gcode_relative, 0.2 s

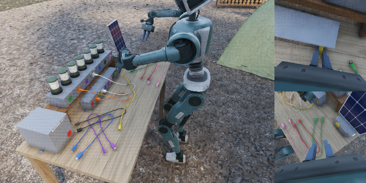R 415 -310 228, 20 43 -88, 91 -42 0, 26. L 560 -1 43, 37 0 -93, -1 -100 -1, 12. Base. Camera -6 1156 813, 27 -75 -61, -95 -30 -5

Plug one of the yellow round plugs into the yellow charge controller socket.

T2 G91 G1 X-2.5 Y-0.1 Z-0.8 A-0.3 B0.1 C0.0 S24.5
M100 (base) -0.3 0.0 0.0
